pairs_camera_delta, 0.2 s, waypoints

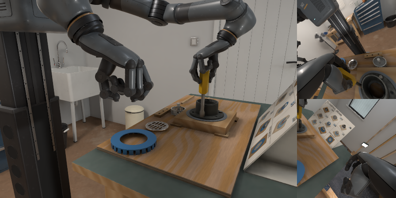R -47 6 404, 1 96 27, 96 6 -26, 9, tips 17 29 107, 25 64 109, 6 44 75, -13 40 67. L 194 -71 718, 1 96 27, 100 -3 7, 20, tips 17 -28 123, 25 -62 125, 6 -66 124, -14 -42 56. Base. Camera 319, 0 -96 -27

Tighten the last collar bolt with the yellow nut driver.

R: position x=+0 y=-1 z=+1 grip=+1 thumb thumb_x=+0 thumb_y=+0 thumb_z=+0 index index_x=+0 index_y=+0 index_z=+0 middle middle_x=+0 middle_y=+0 middle_z=+0 ring ring_x=+0 ring_y=+0 ring_z=+0 | L: position x=+0 y=-1 z=+1 rotation rx=+0.2 ry=+0.1 rz=-0.1 grip=-15 thumb thumb_x=+2 thumb_y=-20 thumb_z=-6 index index_x=-1 index_y=+10 index_z=-3 middle middle_x=+0 middle_y=+10 middle_z=-4 ring ring_x=+0 ring_y=+0 ring_z=+1 | base forward=+0 left=+0 turn_left=+0.0
